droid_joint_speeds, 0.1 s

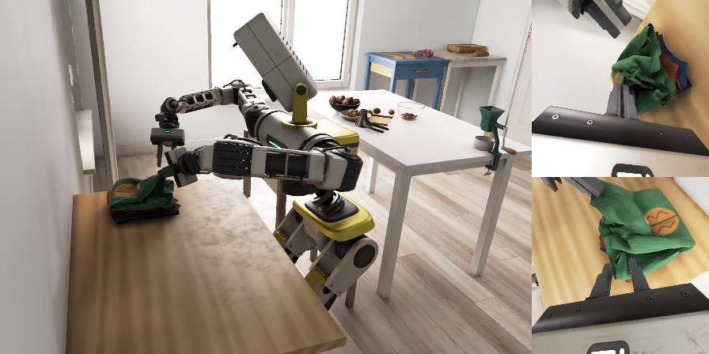R joints 73 108 -77 117 -51 62 -65, 334 -362 121, 31 58 -75, 90 -44 3, 31. L joints 105 0 -108 107 -151 34 -3, 380 -229 145, 37 -80 -47, -20 43 -88, 2. Torso joints 253. Base. Camera 713 1041 710, -44 -80 -41, -88 47 3

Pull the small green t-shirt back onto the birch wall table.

[-0.03, -0.23, 0.10, -0.34, -0.09, 0.30, -0.05, 0.72, 0.00, 0.00, 0.00, 0.01, 0.00, 0.01, 0.00, 1.00, 0.000, 0.000, 0.000, 0.00]
